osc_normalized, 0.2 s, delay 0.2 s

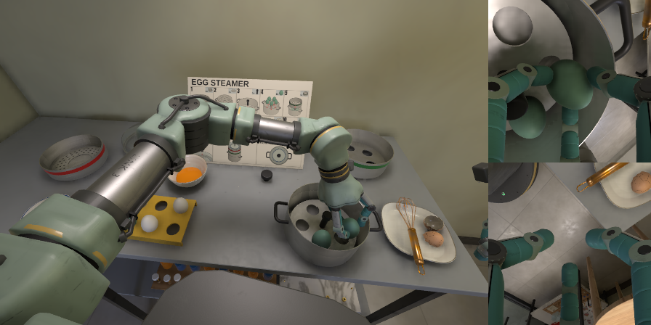R 351 -348 217, 0 0 -100, 41 -91 0, 36, tips 0 -26 146, 22 13 147, -22 13 147. L 431 -165 87, -19 -44 -88, 21 -89 40, 37, tips 0 26 146, 23 -13 146, -23 -13 146. Base. Head 14 44. Camera 106 17 566, 69 17 -70, 24 -97 0

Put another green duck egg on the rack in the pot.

[0.000, 0.000, 0.000, 0.000, 0.000, 0.000, 0.50, 0.000, 0.000, 0.000, 0.000, 0.000, 0.000, 0.000, 0.000, 0.000, -0.009, 0.007, -0.035, 0.000, 0.000, 0.000, 0.69, 0.000, 0.000, 0.000, 0.000, 0.000, 0.000, 0.000, 0.000, 0.000, 0.000, 0.000, 0.000, 0.000, 0.000]
